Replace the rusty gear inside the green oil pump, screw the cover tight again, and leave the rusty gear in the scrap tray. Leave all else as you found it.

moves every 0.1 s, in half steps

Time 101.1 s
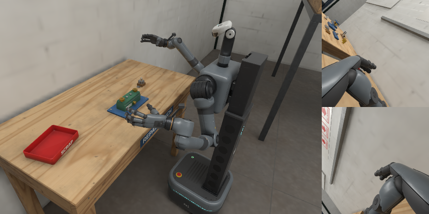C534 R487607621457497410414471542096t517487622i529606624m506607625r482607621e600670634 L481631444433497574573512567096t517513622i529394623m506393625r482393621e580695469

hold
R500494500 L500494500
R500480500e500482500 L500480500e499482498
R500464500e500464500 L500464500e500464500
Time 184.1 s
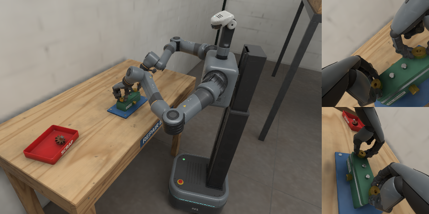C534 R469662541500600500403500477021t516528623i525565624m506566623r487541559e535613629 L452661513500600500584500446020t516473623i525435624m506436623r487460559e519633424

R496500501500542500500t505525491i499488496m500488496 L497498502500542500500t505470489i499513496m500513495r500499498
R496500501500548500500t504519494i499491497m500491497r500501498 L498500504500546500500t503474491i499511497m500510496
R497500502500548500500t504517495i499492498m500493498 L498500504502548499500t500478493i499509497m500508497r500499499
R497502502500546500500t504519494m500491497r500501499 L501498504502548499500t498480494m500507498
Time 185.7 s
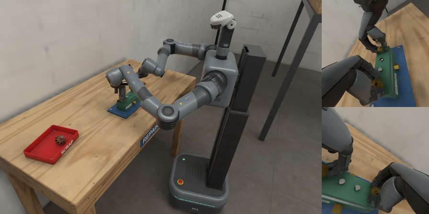C534 R467662540500600500426500568021t517528623i525563624m506567624r486543556e522612608 L451662513500600500502500400021t521473623i525434624m506437623r486457556e513630430

R506500511500494500500t502512497i500497499m500494498 L505496506500496500500t496485496i500508498m500506498
R504500509500480500500t499500500i500499500m500499500 L505496506500480500500t501500500i500501500m500501500
R504498509500470500500t499500500i500501500m500501500 L505496506498470501500t501500500i500499500m500499500
R504498509500466500500t499499500i500502500m500502500 L504496505498466501500t501500500i500498500m500498500
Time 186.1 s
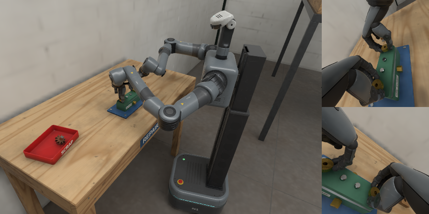C534 R468661541500600500416500554026t518525624i525565624m506568624r486543556e524611612 L451661514500600500519500402025t520476624i525433624m506436624r486457556e515629427

R505492506500472500500t499500499i500502500m500503500 L504484502500472500500t501500499i500497500m500498499
R501478504t499499499i500502500m500504500 L503464500t501500499i500496500m500497500
R499464506t500493499i501508500m500508500r500499504e504478509 L496444495506488498500t499507499i501491500m500491500r500502504
R499454506497500502500t500487500i501514500m500513500r500499505e506472508 L492428483515474494500t497513500i501486500m500485501r500501505
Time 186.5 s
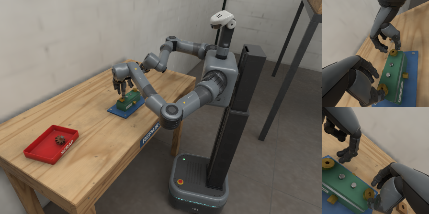C534 R468656543500600499411500546036t517521623i526571625m506574624r487542558e526609616 L451652513501600503533503406035t520479623i526427624m506429624r487458558e516627425

R500444513494502505500t500484500i502518500m500517500r500499505 L492426476524462489500t497516501i502482501m500482501r500501505
R502438523487504510500t500483501i502518500m500518500r500499505 L492438473528454487500t497517501i502481501m500481501r500501506
R500440537481508514500t500483500i502518500m500518500r500499505 L492454473529452486500t498518500i502483500m500481500r500501505
R499446548476510518500t500485500i501514500m500514500r500499504 L491464474531452484500t499515500i501487500m500485500r500501504
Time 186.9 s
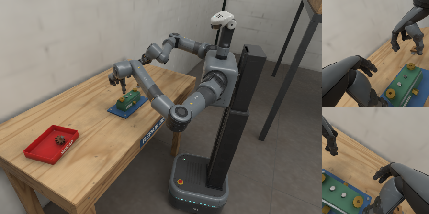C534 R467643548491599488413498550078t517500624i528594625m506596625r487541565e531605623 L450639508506596526564516425079t517500624i528404625m506406625r487459565e523623418

R500452557473512520500i501509500m500507500r500499503 L490472477531450484500i501494500r500501502
R501460562470514523500 L492478476532450486500i500499500
R500470563469514526500 L492484473532450486500i500502500r500500501
R499480566469514526500e579514566 L492488473531450484500i500499499
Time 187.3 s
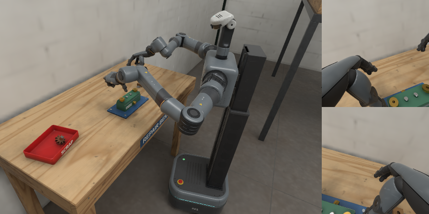C534 R466634561471590467420496559091t517493623i528600625m506600625r487540567e544607638 L447634503502586551589522460088t517507624i528404626m506400625r487460566e533620410

R498488567466514525500e585510556 L492492473531450484500
R498494567466514525500e586514548 L492496473532450486500
R499500568468514524500 L492500473532450486500
R498506571468514524500 L493502470531450484500
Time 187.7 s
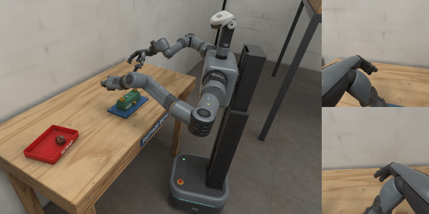C534 R465633575451572451427498568091t517493623i528600625m506600625r487540567e563610649 L445633497488572568599516501088t517507624i528404627m506400625r487460567e543617406

R498512567472512523500 L493506470531450484500
R497514560479510518500 L491508472529452486500
R498516547486506511500 L491512472524460489500
R498514534494502505500 L491516474518472491500
